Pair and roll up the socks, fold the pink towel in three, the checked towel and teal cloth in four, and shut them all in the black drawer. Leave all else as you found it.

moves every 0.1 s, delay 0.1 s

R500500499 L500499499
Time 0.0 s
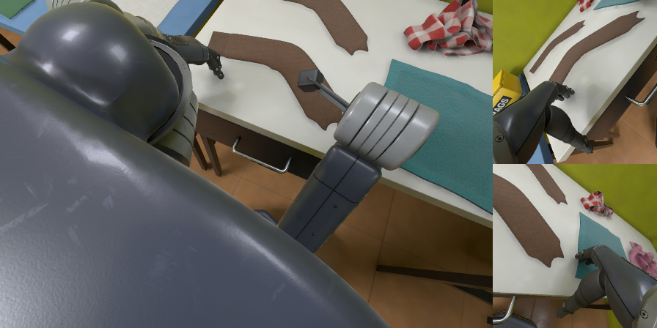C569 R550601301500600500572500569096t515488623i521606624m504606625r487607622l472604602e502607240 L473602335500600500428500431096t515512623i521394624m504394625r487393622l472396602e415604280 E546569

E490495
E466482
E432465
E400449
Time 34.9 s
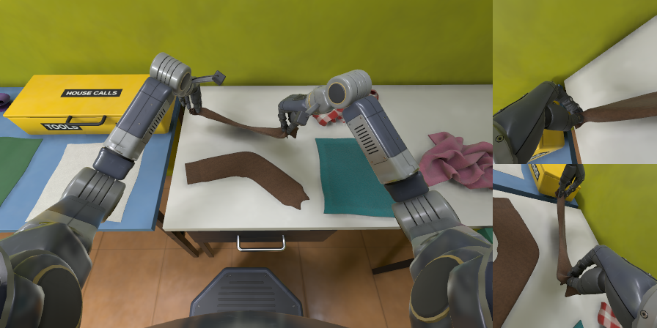C558 R530631361500600500434500575000t516540625i522552626m508552626r488547622l473549609e588610284 L460630384500600500508500400000t516462626i522449626m508449626r488453622l473451609e422607296 E500558

R500494475500498500500 L500494472500499500500
R500497476 L500497473499499500500
R500499477499499500500 L499499474499499500500
R500500477499499500500 L499500474500499500500e496509486
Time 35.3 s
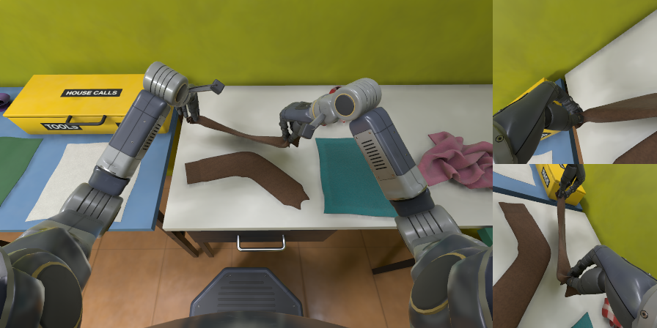C558 R530628350500600500433500574000t516540625i522552626m508552626r488547622l473549609e589614278 L460628372500600501509501400000t516462626i522449626m508449626r488453622l473451609e420612290 E500558

R500500478 L499501474500498500500e496509486
R500501477500498500500 L500502473
R500503477 L500503473499499500500
R500504478 L500504474
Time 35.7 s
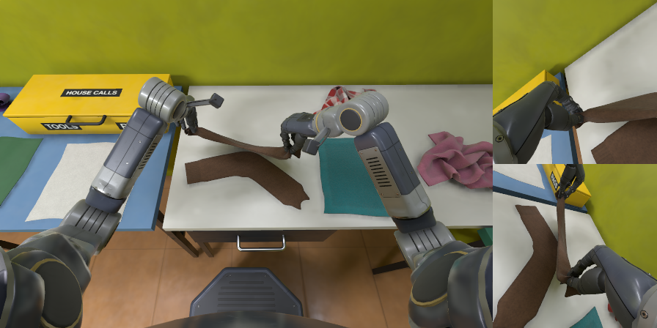C558 R530629340500600500431500572000t516540625i522552626m508552626r488547622l473549609e588619269 L460629360500600501512501401000t516462626i522449626m508449626r488453622l473451609e419618281 E500558

R500505479500499500500 L500505476500499500500
R500505482500498500500 L499506479
R500504487 L499505484500499500500
R500503491499499499500 L500503489
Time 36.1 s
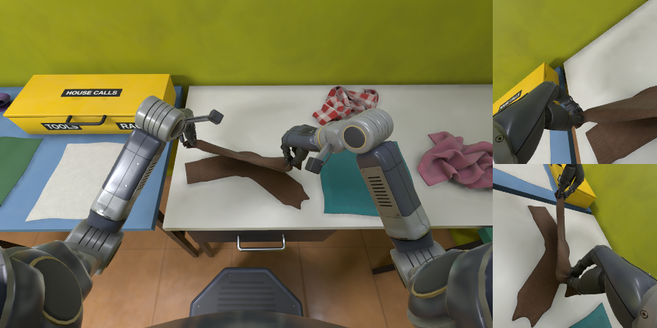C558 R530631333500600500430500571000t516540625i522552626m508552626r488547622l473549609e586622263 L460631352500600501513501401000t516462626i522449626m508449626r488453622l473451609e420622275 E500558

L500501495
hold
R500500499
hold
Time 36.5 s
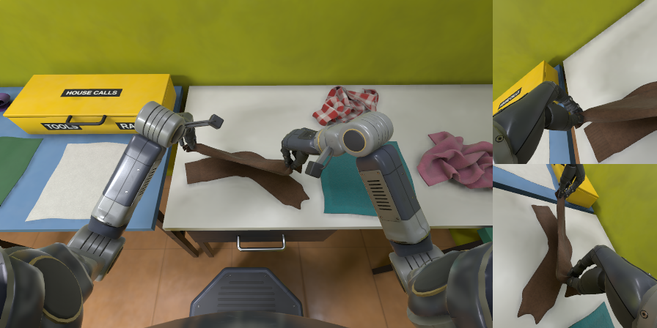C558 R530632331501600499430501571000t516540625i522552626m508552626r488547622l473549609e585623262 L460632350500600501513501401000t516462626i522449626m508449626r488453622l473451609e421623272 E500558

hold
hold
R498502502 L501502499
R496505505 L502506499
R493509508e501499503 L503509499
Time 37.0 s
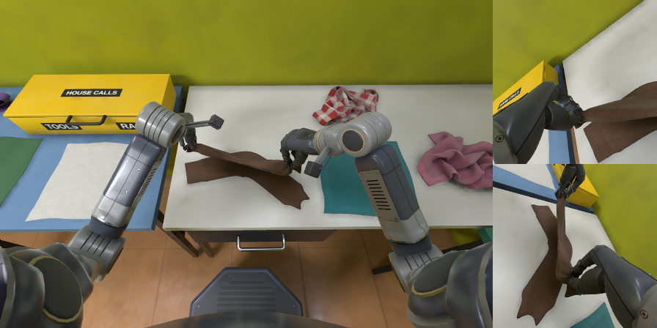C558 R530633332501600499430501571000t516540625i522552626m508552626r488547622l473549609e585623262 L460633350500600500513500401000t516462626i522449626m508449626r488453622l473451609e421624272 E500558

R492512508e499499503 L503511498
R492512507e497501502 L503512497
R492512505e496502500 L502512497
R494512503e496503498 L501512497
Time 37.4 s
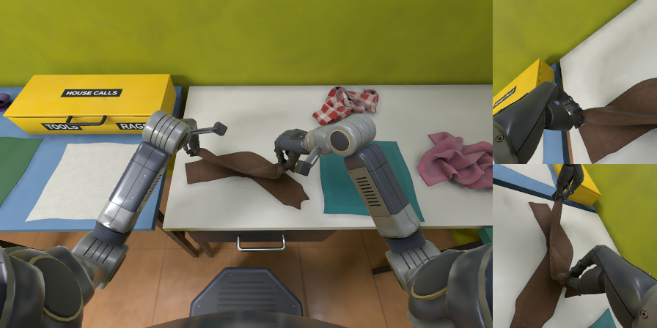C558 R527638336501600499430501571000t516540625i522552626m508552626r488547622l473549609e585623263 L461638349500600501513500401000t516462626i522449626m508449626r488453622l473451609e423625269 E500558

R496512501e496504496 L501512497
R497511500e496504494 L501512497
R499511499e495504492 L500511496
R500511495e494506488 L499512494
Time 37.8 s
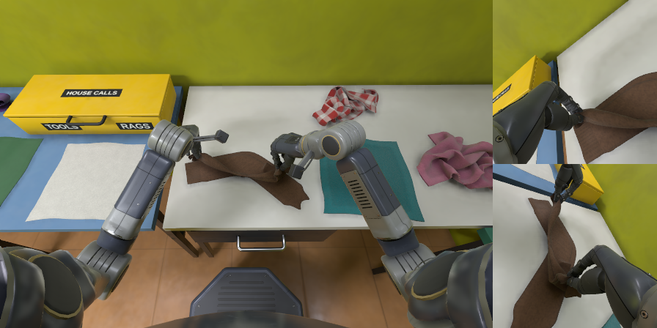C558 R525644336501600499430501571000t516540625i522552626m508552626r488547622l473549609e582625261 L462644348500600500513500401000t516462626i522449626m508449626r488453622l473451609e425628263 E500558

R501511490e492508483 L499512492
R503511487e490508480 L498511491
R503510486e488508478 L498509490
R503508486e487507479 L498508490e506504486
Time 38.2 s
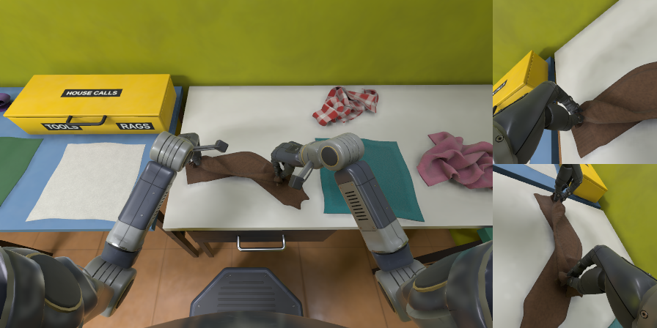C558 R526649332500600499430501571000t516540625i522552626m508552626r488547622l473549609e577629252 L461649345500600501513500401000t516462626i522449626m508449626r488453622l473451609e429631256 E500558

R503507487500500500500e486507480 L498507491e506504487
R504506487e483506480 L498506491e510504486
R505505486e482505480 L498505491e513504486
R506504487e490502483 L499504491e514503487
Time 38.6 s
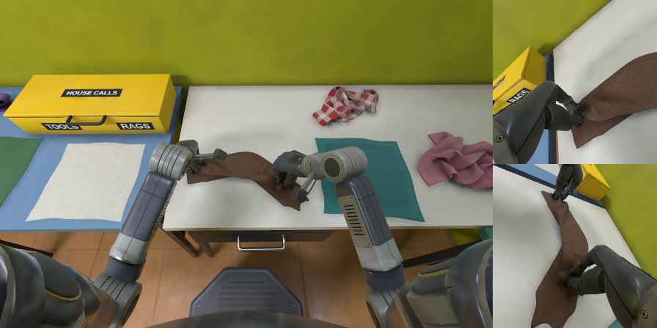C558 R528652326500600500430500571000t516540625i522552626m508552626r488547622l473549609e569631243 L460652341500600501513501401000t516462626i522449626m508449626r488453622l473451609e433632249 E500558

R505503488e500500487 L499503492e513503489
R504502490e508497491 L499502494e509501492
R503501493e512496495 L499501496e506501496
Re509497499 Le503500499
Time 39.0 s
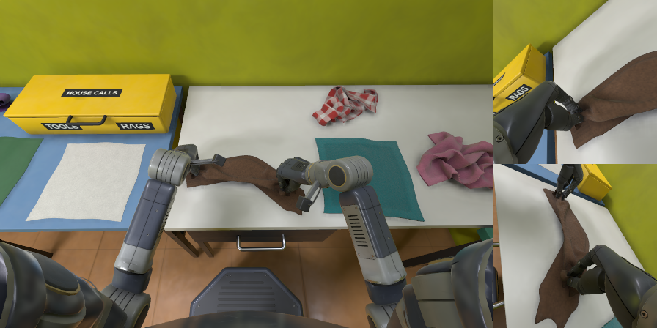C558 R529653323500600500430501571000t516540625i522552626m508552626r488547622l473549609e572630239 L460653339500600501513501401000t516462626i522449626m508449626r488453622l473451609e438633245 E500558

R500500498
hold
hold
hold
R500498498 L500499498
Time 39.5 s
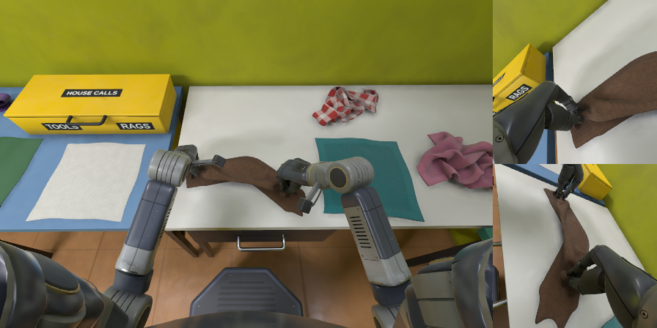C558 R529653322500600499430501571000t516540625i522552626m508552626r488547622l473549609e573630239 L460653339500600501513501401000t516462626i522449626m508449626r488453622l473451609e438633245 E500558

R500497497 L500497497
R501496495 L500496496
R501495493e512496498 L500496495
R501497493e516494498 L500498495
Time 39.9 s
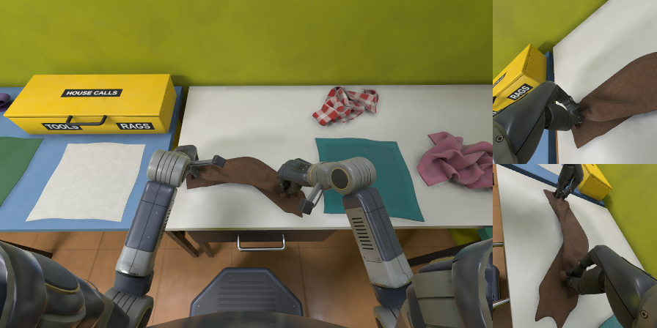C558 R530651321501600499430501571000t516540625i522552626m508552626r488547622l473549609e576629238 L460652338500600501513501401000t516462626i522449626m508449626r488453622l473451609e440633244 E500558

R501500493e516494497 L500500494
R501503493e516494496 L499502495
R501504493e516493496 L499503495
R501503495e514494497 L499503496
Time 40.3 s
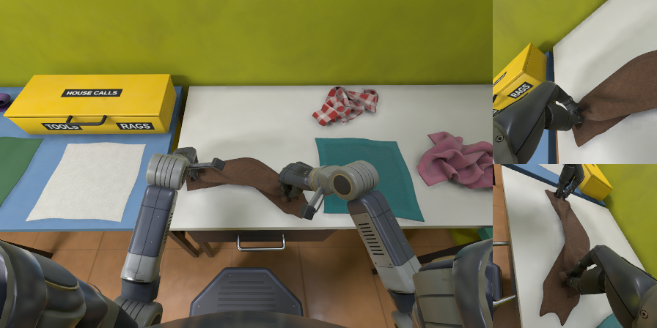C558 R530652318501600499430501571000t516540625i522552626m508552626r488547622l473549609e582626237 L460652336500600501513501401000t516462626i522449626m508449626r488453622l473451609e446633240 E500558

R500503497e511495499 L500502497
L500501498
hold
R500500499
